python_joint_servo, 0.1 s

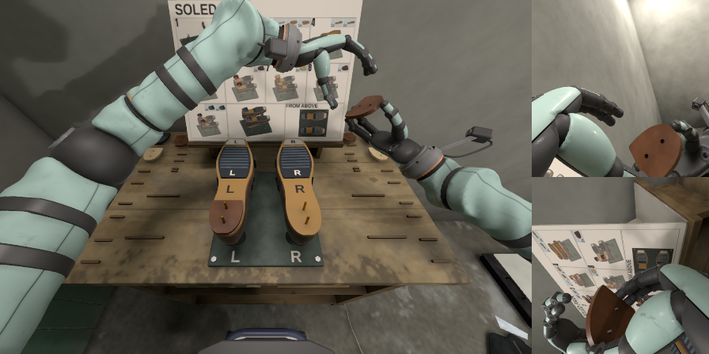R joints 30 73 -11 126 138 2 93, 543 -192 250, 28 66 70, 75 30 -59, 56, tips 12 7 104, 18 74 105, 3 77 105. L joints 102 30 -46 73 128 -55 14, 565 -153 284, -28 -66 -70, -47 73 -50, 73, tips 13 4 104, 18 -82 105, 3 -82 105. Torso joints 124. Base. Head 0 33. Camera 236 -1 421, 65 0 -76, 0 -100 0
right.servo_j([0.529, 1.276, -0.192, 2.207, 2.415, 0.027, 1.624])
right.gripper.move(0.056)
right.move_thumb(0.012, 0.007, 0.104)
right.move_index(0.018, 0.074, 0.105)
right.move_middle(0.003, 0.077, 0.105)
left.servo_j([1.776, 0.518, -0.794, 1.267, 2.232, -0.957, 0.253])
left.gripper.move(0.073)
left.move_thumb(0.013, 0.004, 0.104)
left.move_index(0.018, -0.082, 0.105)
left.move_middle(0.003, -0.082, 0.105)
torso.move(0.124)
base.move(0.000, 0.000, 0.000)
head.move(0.002, 0.569)

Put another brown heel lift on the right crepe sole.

right.servo_j([0.530, 1.280, -0.190, 2.209, 2.416, 0.029, 1.625])
right.gripper.move(0.041)
right.move_thumb(0.013, 0.023, 0.103)
right.move_index(0.017, 0.064, 0.105)
right.move_middle(0.003, 0.072, 0.105)
left.servo_j([1.786, 0.509, -0.845, 1.274, 2.231, -0.909, 0.248])
left.move_middle(0.003, -0.083, 0.105)
torso.move(0.123)
head.move(-0.001, 0.566)
